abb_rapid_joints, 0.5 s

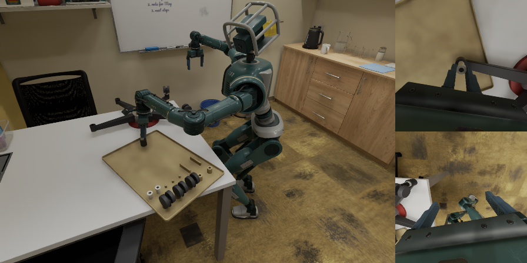R joints 112 80 -87 109 -78 111 -104, 368 -401 232, 1 0 -100, -70 -72 -1, 110. L joints 83 48 -78 84 77 -91 54, 558 298 98, 15 5 -99, 32 -95 0, 22. Torso joints 241. Base. Camera 168 1187 733, 10 -82 -56, -99 -11 -1
T_ROB_R: MoveAbsJ [111.8,79.5,-86.9,108.8,-78.1,111.3,-104.2], vmax, fine, tool0;
T_ROB_R: g_MoveTo 110.0;
T_ROB_L: MoveAbsJ [82.8,47.7,-77.8,83.9,77.3,-90.7,53.6], vmax, fine, tool0;
T_ROB_L: g_MoveTo 21.6;
Set_torso [240.8];
Set_base [0.0,0.0,0.0];

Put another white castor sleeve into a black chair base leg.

T_ROB_R: MoveAbsJ [111.7,79.4,-86.9,108.7,-78.1,111.3,-104.1], vmax, fine, tool0;
T_ROB_L: MoveAbsJ [82.5,45.2,-77.7,78.3,80.3,-93.1,50.5], vmax, fine, tool0;
T_ROB_L: g_MoveTo 15.6;
Set_base [0.0,-0.1,0.0];
